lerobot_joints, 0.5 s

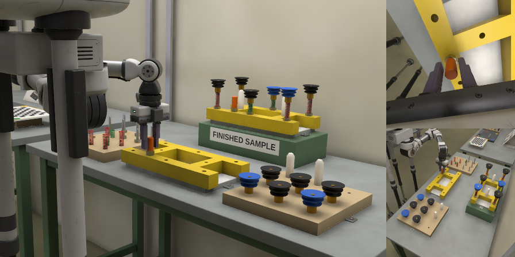R joints -87 99 80 139 77 89 45, 542 90 57, 1 0 -100, 99 -11 1, 30. Torso joints 616. Base. Camera -397 -976 407, 71 67 -21, 69 -72 2
{"j1.pos": -87.4, "j2.pos": 99.4, "j3.pos": 80.4, "j4.pos": 138.5, "j5.pos": 76.9, "j6.pos": 89.1, "j7.pos": 44.5, "grip.pos": 27, "t1.pos": 615.8, "forward.pos": 0.0, "left.pos": 0.0, "turn_left.pos": 0.0}

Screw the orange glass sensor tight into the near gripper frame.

{"j1.pos": -88.2, "j2.pos": 106.5, "j3.pos": 82.7, "j4.pos": 138.4, "j5.pos": 74.0, "j6.pos": 82.3, "j7.pos": -16.2, "grip.pos": 27, "t1.pos": 615.8, "forward.pos": 0.1, "left.pos": 0.0, "turn_left.pos": 0.0}
